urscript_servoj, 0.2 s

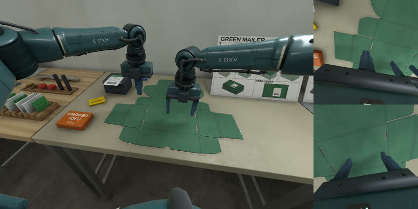R joints 111 11 -113 80 -66 77 -118, 498 -24 51, 0 0 -100, -1 -100 0, 85. L joints 110 27 -105 75 -71 89 -135, 544 151 100, 0 0 -100, 0 -100 0, 0. Torso joints 341. Base. Head 9 38. Camera 115 13 381, 77 12 -62, 15 -99 0
servoj([1.9407, 0.2002, -1.9724, 1.3907, -1.1440, 1.3359, -2.0661]) # right
rq_move(58) # right
servoj([1.9122, 0.4714, -1.8323, 1.3075, -1.2479, 1.5549, -2.3506]) # left
rq_move(255) # left
set_torso([0.341])
set_base([0.000, 0.000, 0.0000])
set_head([0.1509, 0.6698])

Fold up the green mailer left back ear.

servoj([1.9396, 0.2009, -1.9714, 1.3901, -1.1451, 1.3372, -2.0751]) # right
servoj([1.8414, 0.4649, -1.8486, 1.1659, -1.2890, 1.5255, -2.4824]) # left
rq_move(254) # left
set_base([0.000, 0.000, 0.0001])
